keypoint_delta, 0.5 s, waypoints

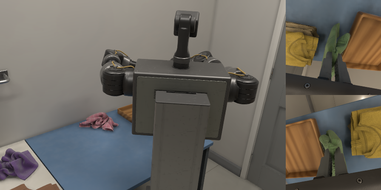R 190 801 1626, -7 99 11, 64 13 -76, 7. L 113 803 1561, 14 95 28, -65 -13 75, 8. Base. Camera 1755, 2 41 91, 100 -4 0

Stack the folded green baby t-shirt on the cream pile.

R535479509508502496503500503 L536479507506499498501497505 B500500500
